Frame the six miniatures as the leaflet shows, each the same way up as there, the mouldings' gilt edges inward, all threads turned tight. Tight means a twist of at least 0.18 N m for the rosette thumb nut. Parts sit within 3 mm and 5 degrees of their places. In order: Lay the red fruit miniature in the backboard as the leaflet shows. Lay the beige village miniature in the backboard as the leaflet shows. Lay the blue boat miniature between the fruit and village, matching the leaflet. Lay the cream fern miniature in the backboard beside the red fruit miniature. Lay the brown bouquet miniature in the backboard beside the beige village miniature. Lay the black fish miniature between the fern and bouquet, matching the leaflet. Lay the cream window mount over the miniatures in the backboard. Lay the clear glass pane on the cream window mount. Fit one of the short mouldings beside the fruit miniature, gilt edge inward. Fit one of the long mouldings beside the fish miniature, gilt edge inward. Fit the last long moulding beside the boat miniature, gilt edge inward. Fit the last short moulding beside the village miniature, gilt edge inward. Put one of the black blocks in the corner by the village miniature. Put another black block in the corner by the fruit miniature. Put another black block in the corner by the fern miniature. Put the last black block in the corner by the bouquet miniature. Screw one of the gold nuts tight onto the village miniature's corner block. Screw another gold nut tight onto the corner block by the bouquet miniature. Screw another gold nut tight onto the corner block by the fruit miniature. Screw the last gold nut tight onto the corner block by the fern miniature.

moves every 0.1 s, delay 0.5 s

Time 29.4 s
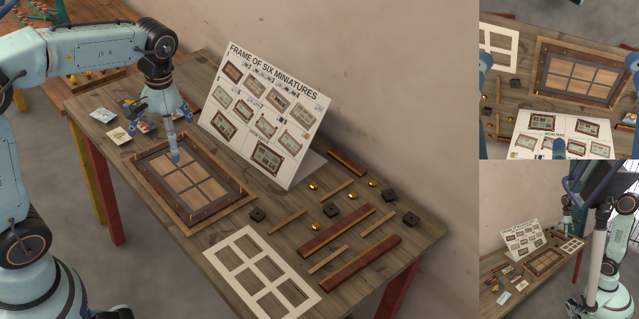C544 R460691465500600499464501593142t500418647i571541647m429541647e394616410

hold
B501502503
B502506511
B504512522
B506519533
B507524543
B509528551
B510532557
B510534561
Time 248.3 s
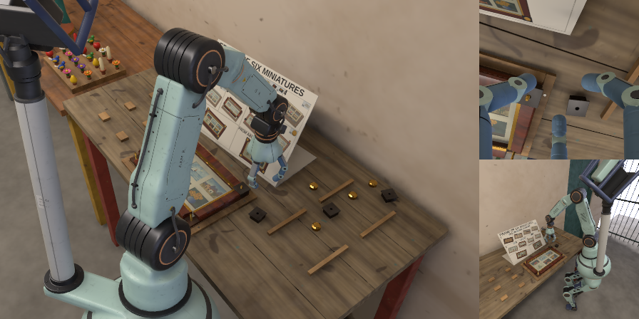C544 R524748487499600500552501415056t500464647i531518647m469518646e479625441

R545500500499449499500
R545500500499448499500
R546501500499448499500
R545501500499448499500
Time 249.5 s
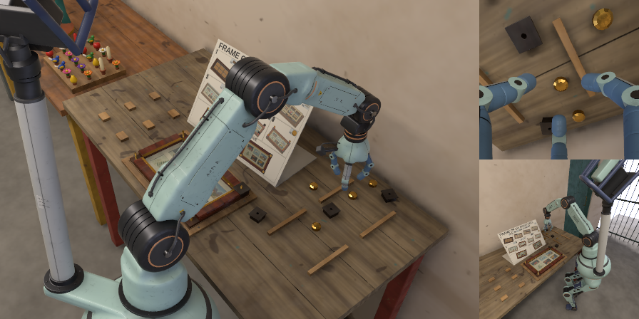C544 R584748485504600496525503597056t500464647i531518647m469518646e512646450

R537515500501458498500
R523521500501473498500
R510522500501489499500
R502514501
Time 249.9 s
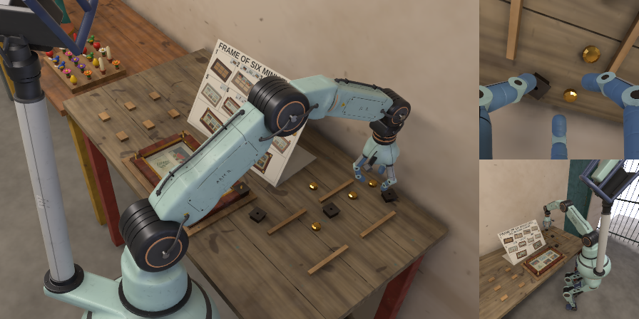C544 R603748485507600500450503587056t500464647i531518647m469518646e523657449

hold
R499500500500500499500
hold
hold
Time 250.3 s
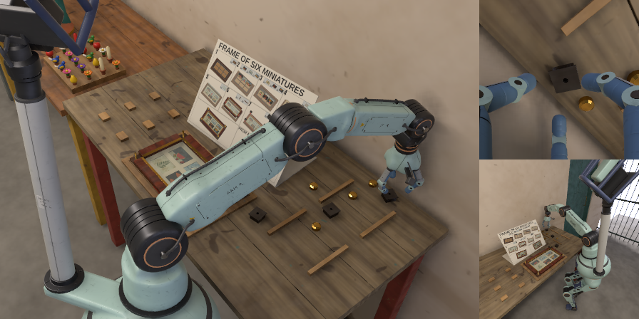C544 R616755485506600505414503551056t500464647i531518647m469518646e534673448

R498508501
R496516501
R496517500
R498512500
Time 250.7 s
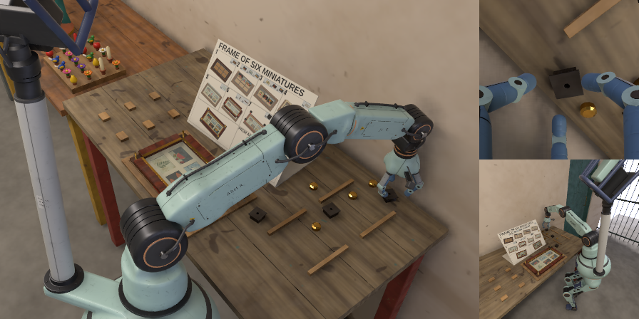C544 R616757485507600505413503550056t500464647i531518647m469518646e534675448

R499507500
R500505500
R500503500
R500502500
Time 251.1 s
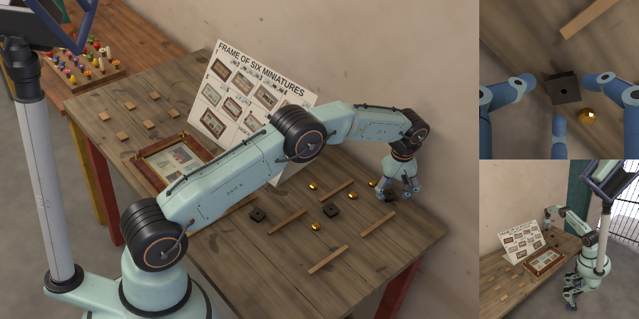C544 R615762485507600505414503550056t500464647i531518647m469518646e534675449

hold
hold
Rt500505500i495497500m504498500
hold
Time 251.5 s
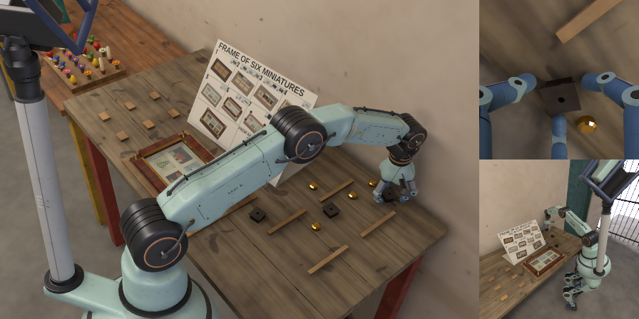C544 R615765485507600505414504550056t500464647i531518647m469518646e534676449

Rt500505500m504498500
Rt500505500i495497500m504498500
Rt500505500i495497500m504498500
Rt500505500i495497500m504498500
Rt500501500i499499500m500499500
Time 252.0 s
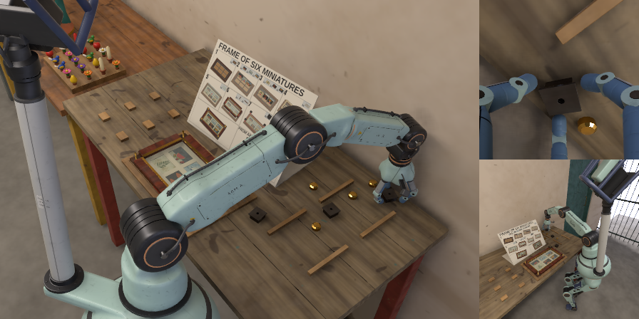C544 R615765485507600505414504550052t500466647i529517647m470517646e535676449

Rt500503499i495497498m504497499
Rt500507498i490494496m509494497
Rt500508497m510494496
hold
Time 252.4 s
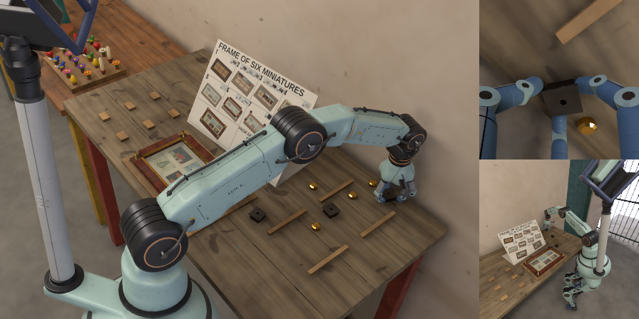C544 R615765485507600505414504550041t500472647i524514647m474515647e535676449

Ri496499499m506495498
Rt500505499
hold
Ri497499499
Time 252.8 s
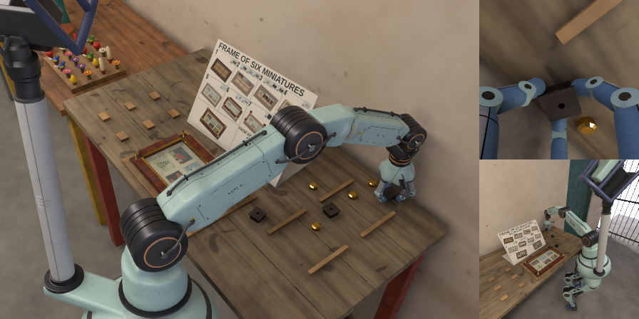C544 R615765485507600505414504550033t500475646i519511646m477513646e535676449

R499500499
R493500494t500505498m506493497
R488499490
R491499492
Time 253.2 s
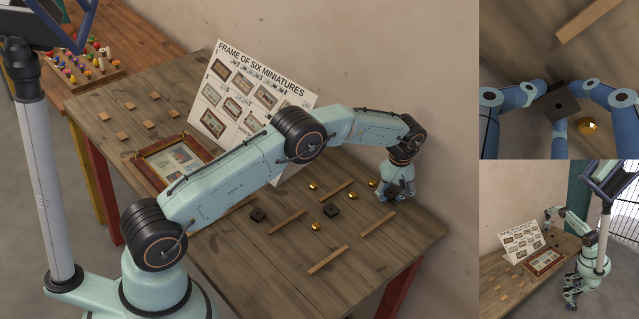C544 R615765485507600505414504550030t500476646i517510645m478514646e535676449

hold
hold
hold
Rt500504499i498499500m505495498
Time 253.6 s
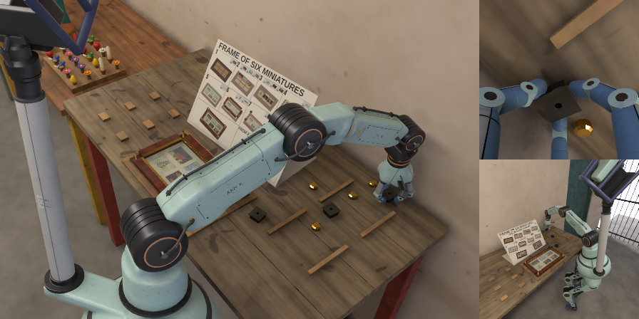C544 R613765483507600505413503550030t500476646i517510645m478513646e534674449

Rt500501500i499500500m502498500
Rt500499500i501501500m499501500
Rt500497500i503502500m497502500
Rt500495500i505503500m496502500
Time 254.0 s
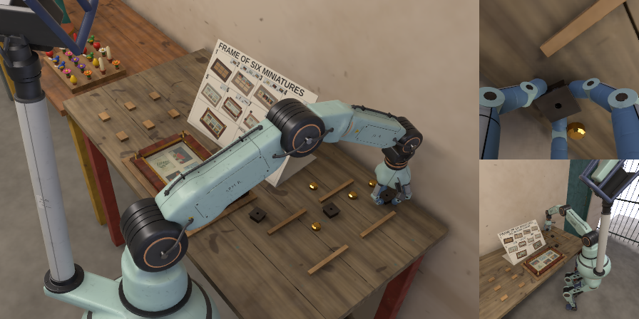C544 R612765482507600505414503550030t500476646i517510645m477513646e532670448

Rt500489500i511506501m490505500
Rt500491500i511506501m492504500
Rm495503500
Rm500499500
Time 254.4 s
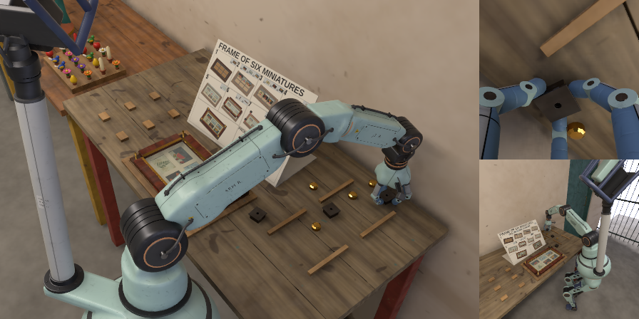C544 R612765482507600505414503550033t500475647i518510646m476514647e532670448

Rm501499500
hold
hold
hold
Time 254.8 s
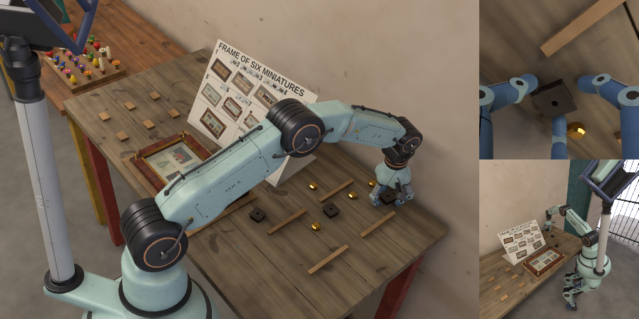C544 R612765482507600505414503550054t500465647i528516646m468519647e532670448

R500499500499500501500
R500497500499500502500
R500497501499500502500
R500497500498500502500
R500498500498500502500
R501497501498500502500
R501497501499500502500
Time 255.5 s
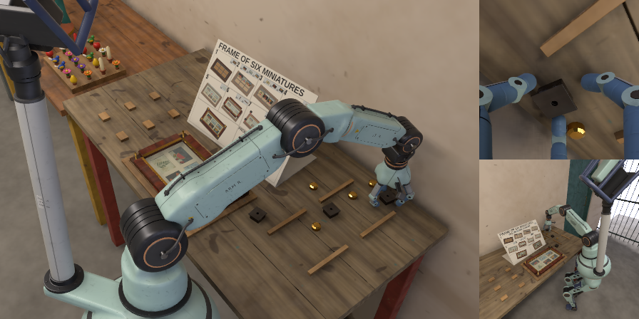C544 R612765482507600505413503550056t500464647i531518647m468518647e533671448

R500498500499500502500
R500498500499500502500
R500499500499500501500
R500499500
